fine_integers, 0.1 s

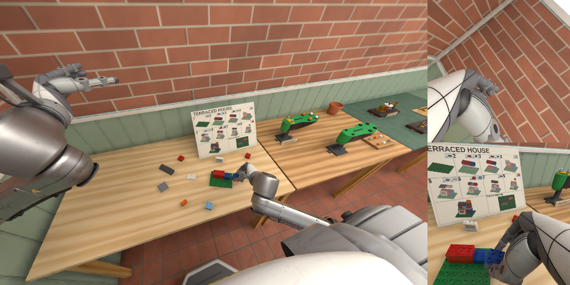R 468 -287 94, 35 38 -85, 72 -69 -1, 15, tips 15 27 134, 17 68 135, 7 48 68, -11 46 60. L 590 114 599, 70 -71 2, -71 -70 -1, 104, tips 9 10 133, 25 -112 135, 6 -113 135, -11 -113 131. Camera 131 -30 723, 67 -26 -69, -36 -93 0
46842,-28694,9373,-26044,-10996,-7223,1458,1474,2712,13383,1657,6776,13521,739,4804,6823,-1067,4577,6032,59002,11445,59905,17342,-7355,17763,10370,877,987,13310,2492,-11248,13484,650,-11252,13532,-1138,-11317,13131

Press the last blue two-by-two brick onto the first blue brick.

50450,-27819,8916,-24674,-12905,-6771,18,1950,6921,11594,2477,2831,11409,737,4853,6770,-1064,4542,6067,59002,11419,59914,17324,-7363,17775,10370,877,986,13311,2493,-11249,13484,650,-11251,13532,-1138,-11317,13131
